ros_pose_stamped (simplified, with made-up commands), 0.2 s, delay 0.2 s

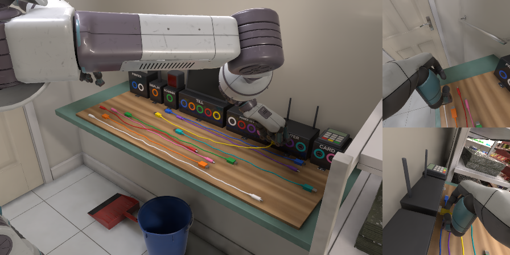R 758 -411 58, 27 -11 -96, -13 -99 7, 3, tips 22 38 133, 27 67 138, 9 55 79. L 558 331 149, 28 4 -96, 9 -100 -2, 11, tips 24 -36 133, 26 -81 135, 8 -54 93. Base. Camera -223 -839 730, 66 55 -51, 64 -77 0
right_pose: {position: {x: 0.7577, y: -0.4114, z: 0.0575}, orientation: {x: 0.987, y: -0.061, z: 0.142, w: 0.047}}
right_gripper: {position: 0.0030}
right_thumb: {thumb_x: 0.0217, thumb_y: 0.0376, thumb_z: 0.1330}
right_index: {index_x: 0.0274, index_y: 0.0672, index_z: 0.1378}
right_middle: {middle_x: 0.0085, middle_y: 0.0549, middle_z: 0.0790}
left_pose: {position: {x: 0.5580, y: 0.3307, z: 0.1492}, orientation: {x: -0.989, y: -0.043, z: -0.142, w: 0.015}}
left_gripper: {position: 0.0113}
left_thumb: {thumb_x: 0.0241, thumb_y: -0.0359, thumb_z: 0.1333}
left_index: {index_x: 0.0264, index_y: -0.0806, index_z: 0.1352}
left_middle: {middle_x: 0.0084, middle_y: -0.0544, middle_z: 0.0927}
base: {forward: 0.0000, left: 0.0000, turn_left: 0.000}

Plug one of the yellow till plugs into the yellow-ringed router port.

right_pose: {position: {x: 0.7664, y: -0.4115, z: 0.0570}, orientation: {x: 0.987, y: -0.062, z: 0.142, w: 0.046}}
right_gripper: {position: 0.0000}
right_thumb: {thumb_x: 0.0268, thumb_y: 0.0616, thumb_z: 0.1205}
right_index: {index_x: 0.0334, index_y: 0.0402, index_z: 0.1168}
right_middle: {middle_x: 0.0085, middle_y: 0.0559, middle_z: 0.0790}
left_pose: {position: {x: 0.5583, y: 0.3304, z: 0.1491}, orientation: {x: -0.989, y: -0.044, z: -0.141, w: 0.014}}
left_gripper: {position: 0.0110}
left_thumb: {thumb_x: 0.0243, thumb_y: -0.0364, thumb_z: 0.1325}
left_index: {index_x: 0.0264, index_y: -0.0807, index_z: 0.1353}
left_middle: {middle_x: 0.0084, middle_y: -0.0545, middle_z: 0.0928}
base: {forward: 0.0001, left: 0.0000, turn_left: 0.000}
